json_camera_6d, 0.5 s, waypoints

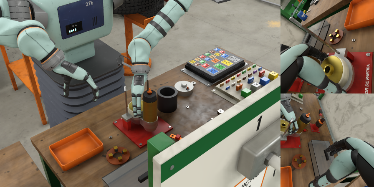R -168 3 911, 4 80 60, 98 9 -18, 74, tips 12 -4 105, 18 82 106, 3 82 105. L -10 43 1134, 4 80 60, 4 -60 80, 80, tips 13 8 104, 18 -83 106, 4 -87 105. Base. Camera 795, -3 -80 -60
{"right": {"position": [-0.168, 0.003, 0.911], "rotation": [0.200, -0.595, 0.779, 0.979, 0.092, -0.181], "gripper": 0.074, "thumb": [0.012, -0.004, 0.105], "index": [0.018, 0.082, 0.106], "middle": [0.003, 0.082, 0.105]}, "left": {"position": [-0.010, 0.043, 1.134], "rotation": [-0.999, 0.005, 0.053, 0.040, -0.601, 0.798], "gripper": 0.080, "thumb": [0.013, 0.008, 0.104], "index": [0.018, -0.083, 0.106], "middle": [0.004, -0.087, 0.105]}, "base": [0.000, 0.000, 0.000]}

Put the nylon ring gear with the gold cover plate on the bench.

{"right": {"position": [-0.168, 0.003, 0.910], "rotation": [0.199, -0.594, 0.779, 0.979, 0.093, -0.180], "gripper": 0.075, "thumb": [0.013, -0.004, 0.105], "index": [0.018, 0.082, 0.105], "middle": [0.003, 0.083, 0.105]}, "left": {"position": [-0.010, 0.043, 1.133], "rotation": [-0.999, 0.005, 0.053, 0.040, -0.601, 0.799], "gripper": 0.064, "thumb": [0.013, -0.004, 0.104], "index": [0.018, -0.087, 0.105], "middle": [0.004, -0.076, 0.105]}, "base": [0.000, 0.000, 0.000]}
